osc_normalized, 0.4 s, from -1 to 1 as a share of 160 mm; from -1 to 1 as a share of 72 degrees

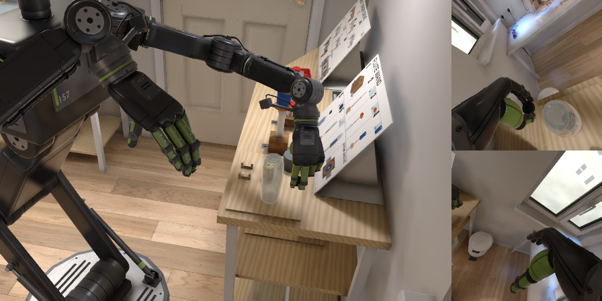R 461 -205 1199, 0 0 -100, 100 0 0, 96, tips 15 -12 123, 21 106 124, 4 106 125, -13 107 122, -28 104 102. L 608 167 917, 0 0 -100, -41 91 0, 21, tips 15 -26 124, 24 -61 126, 6 -65 125, -10 -42 56, -22 -42 51. Base. Camera 786 -693 1623, -32 74 -59, 91 42 3

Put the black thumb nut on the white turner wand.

[0.001, -0.003, 0.024, 0.000, 0.000, 0.000, -1.00, 0.000, 0.000, 0.000, 0.000, 0.000, 0.000, 0.000, 0.000, 0.000, 0.000, 0.000, 0.000, 0.000, 0.000, 0.000, 0.002, 0.004, 0.024, 0.000, 0.000, 0.000, 0.86, 0.000, 0.000, 0.000, 0.000, 0.000, 0.000, 0.000, 0.000, 0.000, 0.000, 0.000, 0.000, 0.000, 0.000, 0.000, 0.000, 0.000, 0.000]
